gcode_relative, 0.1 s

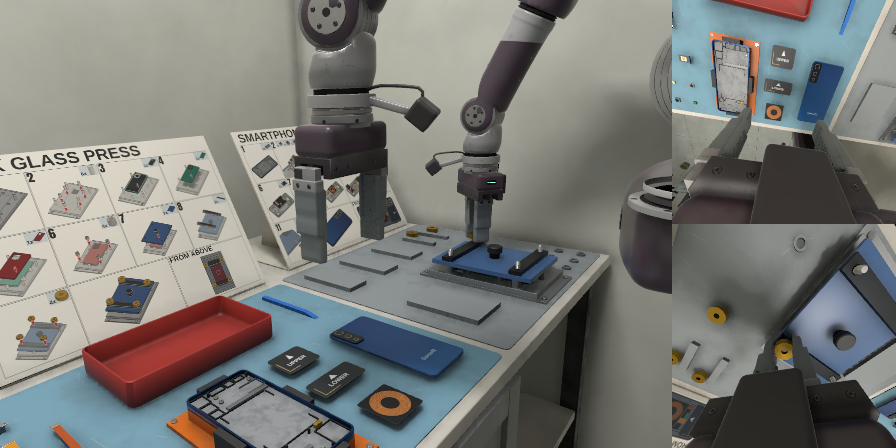R 437 -157 60, 1 0 -100, -77 63 -1, 25. L 369 308 175, 1 0 -100, 2 -100 0, 88. Base. Camera 38 686 322, 65 -72 -25, -75 -66 -4

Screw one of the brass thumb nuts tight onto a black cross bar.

T1 G91 G1 X0.0 Y0.0 Z0.0 A0.1 B0.1 C-10.9 S16.1
